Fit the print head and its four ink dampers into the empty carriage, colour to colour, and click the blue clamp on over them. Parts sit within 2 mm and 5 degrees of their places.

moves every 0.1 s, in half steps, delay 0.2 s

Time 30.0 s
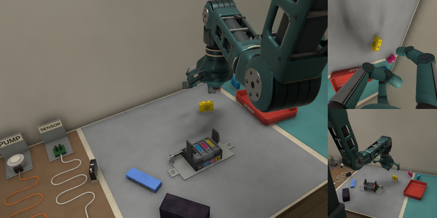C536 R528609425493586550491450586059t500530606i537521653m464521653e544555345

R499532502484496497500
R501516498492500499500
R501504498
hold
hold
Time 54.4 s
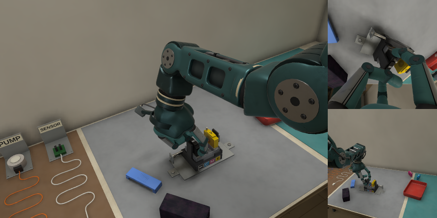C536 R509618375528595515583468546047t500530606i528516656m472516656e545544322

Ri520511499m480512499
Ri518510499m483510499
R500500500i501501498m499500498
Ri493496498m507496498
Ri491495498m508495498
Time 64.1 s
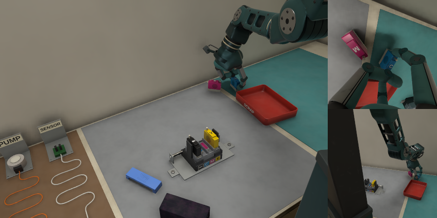C536 R555628465520596521595476521047t500530606i529517656m471517656e574549395

hold
hold
R500496500
R500486500
R502472501
R500460500
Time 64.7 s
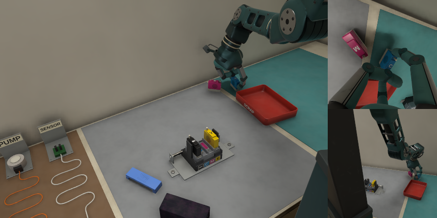C536 R555627465520596521595476522047t500530606i528516657m471517657e574549395

R501462498
R501470498
R500482500
R499494502
hold
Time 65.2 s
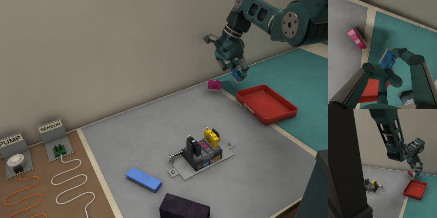C536 R555618465519596521595476522047t500530606i528516657m471517657e575550392

hold
R501480496
R499458489
R493438477500502500500
R483430463500504500500
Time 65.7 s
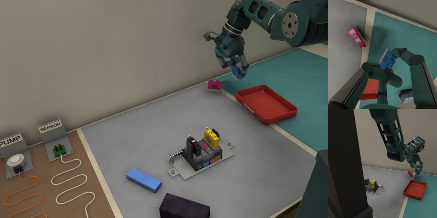C536 R555614464519596521595476522047t500530606i528516657m471517657e575550392

R471438442
R460454422500504500500
R456474410
R453490405
R454498403499500502500
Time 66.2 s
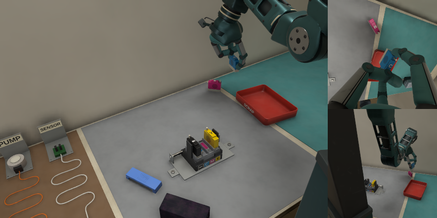C536 R547599449520596521595476519047t500530606i528516657m471517657e575554381

R456500404499498502500
R456500404497494501500
R456502404497492501500
R456502404499490502500
R456500404499488502500
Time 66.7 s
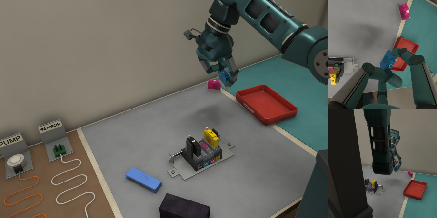C536 R535598422519596521595477521047t500530606i528516657m471517657e579557364

R456500404499486502500
R456502404497484501500
R455504405497482501500
R457506406497482501500
R462512418499484502500
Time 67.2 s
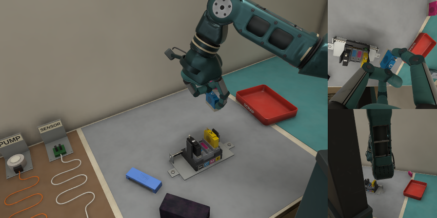C536 R522599395515596524591477534047t500530606i528516657m471517657e586557358

R467518433499488502500
R479522455497492501500
R489522475
R496514492
R500506500500498500500
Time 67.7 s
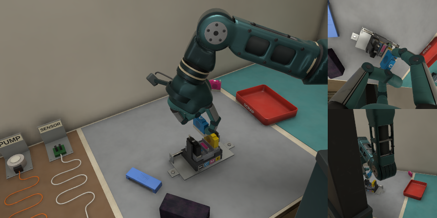C536 R514603377511596525587478544047t500530606i528516657m471517657e586557359

hold
hold
R501508498
R501516498
R500526500
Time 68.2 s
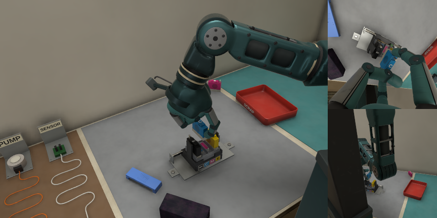C536 R514604377511596525587478545047t500530606i528516657m471517657e586557359

R500532500
R500534500
R500532500
R500526500499500502500
R500520500
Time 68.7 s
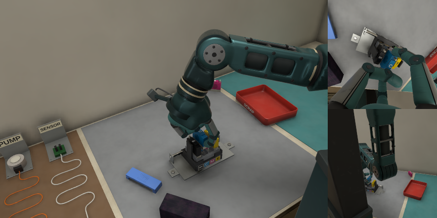C536 R514612377511596525587478545047t500530606i528516657m471517657e587557359

R500518500
R500516500
R500518500
R500518500
R500518500
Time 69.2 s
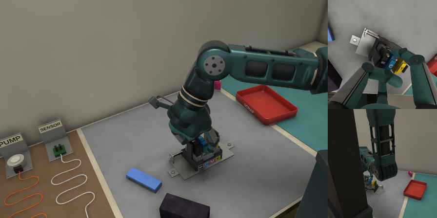C536 R514617376511596525587479545047t500530606i529516657m471517657e588557359

R500516500
hold
hold
R500506500
R500500500
R500500500
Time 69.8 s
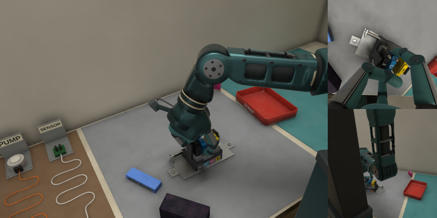C536 R513619376511596525587478545047t500530606i529517657m472516656e587557359

hold
hold
Ri509505500m488507500
Ri513508500m482510499
Ri517510499m479512498
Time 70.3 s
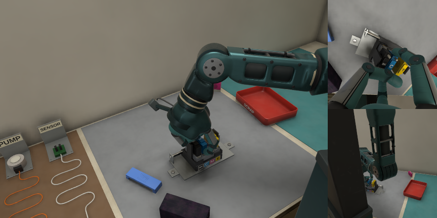C536 R514618376511596525587479545047t500530606i529517657m472516656e588557359

Ri508504498m492505498
Ri498499497m504498498
Ri494497497m509495498
hold
Ri498499499m504498499
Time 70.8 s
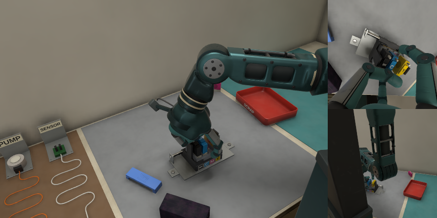C536 R513618376511596525587479545069t500530606i541524655m456525655e588557359

hold
hold
R502484501
R501466503i500500499
R503448509501498498500
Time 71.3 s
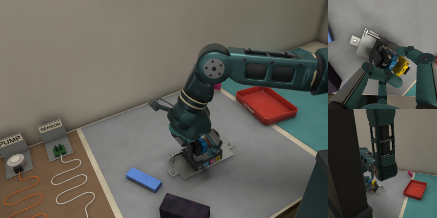C536 R514618376511596525587479545060t500530606i537521653m463521653e588557359

R505440523499498496500
R514452553500494494500
R523472585501490490500
R528488600500488487500
R530496602500486487500
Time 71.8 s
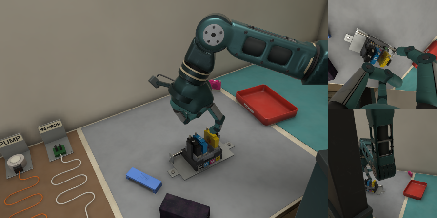C536 R516605385513596525584476548060t500530606i537521652m463521653e586557359

R530500600502484488500
R528500600504482489500
R528500602504480489500
R528500602504478489500
R528500600504476489500
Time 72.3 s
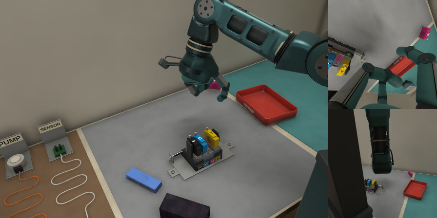C536 R524604413519594528573467560060t500530606i537521652m463521653e577557364

R528500600504474489500
R530502600504470489500
R530504600506468489500
R528518595507468492500
R526532588507470492500
